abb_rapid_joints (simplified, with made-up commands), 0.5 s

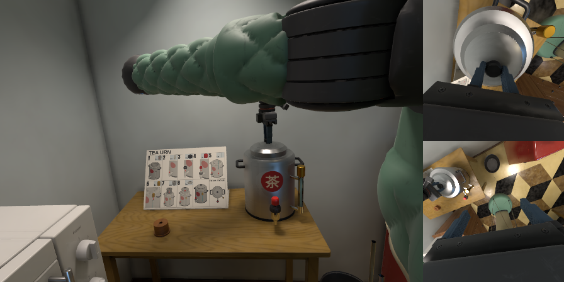R joints 119 29 -92 102 -63 96 -106, 687 1 704, 0 0 -100, 0 -100 0, 110. L joints 95 61 -103 109 89 -80 -24, 736 356 331, 0 0 -100, -95 -30 0, 33. Torso joints 805. Base. Camera -262 317 595, 93 27 -25, 26 -96 -8
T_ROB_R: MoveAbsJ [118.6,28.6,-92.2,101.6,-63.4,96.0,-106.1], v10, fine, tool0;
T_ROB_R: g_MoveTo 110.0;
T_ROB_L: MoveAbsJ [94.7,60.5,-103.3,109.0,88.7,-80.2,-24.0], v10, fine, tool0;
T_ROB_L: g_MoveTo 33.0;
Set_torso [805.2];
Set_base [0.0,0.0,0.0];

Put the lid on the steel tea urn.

T_ROB_L: MoveAbsJ [94.5,60.5,-103.3,108.8,88.7,-80.1,-24.2], v10, fine, tool0;
T_ROB_L: g_MoveTo 56.3;
